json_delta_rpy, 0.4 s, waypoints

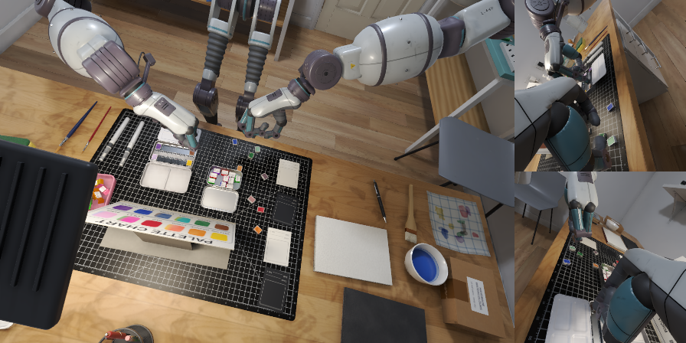R 580 4 43, 5 20 -98, 25 95 20, 0, tips 29 54 100, 26 60 154, 8 54 93. L 500 193 52, 32 8 -94, -34 94 -4, 9, tips 24 -37 133, 26 -79 135, 9 -54 92. Base. Camera 948 177 654, -49 5 -87, -21 96 17

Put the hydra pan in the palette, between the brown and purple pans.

{"right": {"position": {"x": 2.1, "y": -0.1, "z": -9.6}, "thumb": {"thumb_x": 0.1, "thumb_y": 0.7, "thumb_z": 0.1}, "index": {"index_x": 0.1, "index_y": -1.1, "index_z": 0.0}, "middle": {"middle_x": -0.2, "middle_y": -0.3, "middle_z": 0.6}}, "left": {"position": {"x": 9.9, "y": 2.1, "z": -41.1}, "rotation": {"roll": 0.4, "pitch": -0.1, "yaw": -0.9}, "thumb": {"thumb_x": 0.1, "thumb_y": 0.6, "thumb_z": 0.0}, "index": {"index_x": 0.1, "index_y": -0.2, "index_z": 0.4}, "middle": {"middle_x": 0.0, "middle_y": 0.2, "middle_z": -0.4}}, "base": {"forward": 0.0, "left": 0.2, "turn_left": 0.0}}
